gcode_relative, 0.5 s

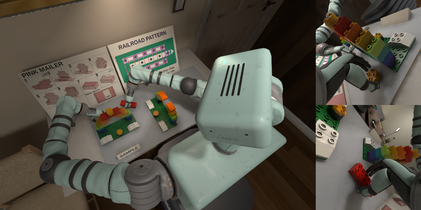R 508 130 29, 19 22 -96, -76 65 0, 43, tips 12 11 105, 18 65 105, 3 67 105. L 483 309 31, -1 0 -100, 28 96 0, 45, tips 12 -10 105, 17 -68 106, 3 -66 106. Base. Camera 35 232 798, 42 -28 -86, -50 -86 4

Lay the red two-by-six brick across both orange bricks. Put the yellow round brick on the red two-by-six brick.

T1 G91 G1 X-0.3 Y-0.6 Z-4.6 A0.0 B0.0 C0.0 S13.5
T1 M100 (thumb) 1.1 10.4 -1.7
T1 M100 (index) 0.0 -7.6 -0.9
T1 M100 (middle) 1.0 -8.0 -0.6
T2 G91 G1 X0.3 Y0.0 Z-4.1 A0.0 B0.0 C0.0 S12.9
T2 M100 (thumb) 1.1 -7.1 -0.8
T2 M100 (index) 0.2 10.4 -0.8
T2 M100 (middle) 0.0 5.6 -0.9
